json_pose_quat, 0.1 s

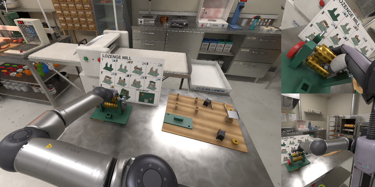R 347 -579 95, 10 -18 -98, -8 -98 17, 13, tips 14 26 103, 21 54 104, 4 50 103, -10 52 101. Base. Head -78 40. Camera 70 -87 602, 16 -75 -65, -98 -21 0
{"arm": {"position": [0.347, -0.579, 0.095], "rotation": [0.089, 0.994, -0.034, 0.054], "gripper": 0.013, "thumb": [0.014, 0.026, 0.103], "index": [0.021, 0.054, 0.104], "middle": [0.004, 0.050, 0.103], "ring": [-0.010, 0.052, 0.101]}, "base": [0.000, 0.000, 0.000], "head": [-1.360, 0.699]}

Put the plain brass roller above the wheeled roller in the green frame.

{"arm": {"position": [0.350, -0.577, 0.093], "rotation": [0.089, 0.994, -0.034, 0.053], "gripper": 0.000, "thumb": [0.019, 0.058, 0.086], "index": [0.017, 0.031, 0.095], "middle": [0.003, 0.044, 0.100], "ring": [-0.010, 0.048, 0.100]}}
